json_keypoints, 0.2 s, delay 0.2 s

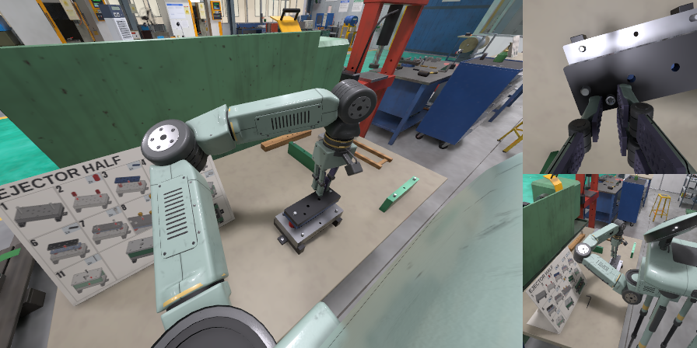R 414 -397 132, 0 0 -100, 28 96 0, 15. Base. Camera 224 -48 505, 61 -42 -67, -57 -82 0
{"arm": {"points": [413.7, -397.1, 251.7, 408.6, -413.7, 131.7, 418.5, -380.2, 131.8]}, "base": [0.0, 0.0, 0.000]}

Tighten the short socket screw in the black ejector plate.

{"arm": {"points": [412.7, -391.3, 251.6, 423.3, -404.9, 131.6, 401.9, -377.2, 131.7]}, "base": [-0.1, 0.2, 0.000]}
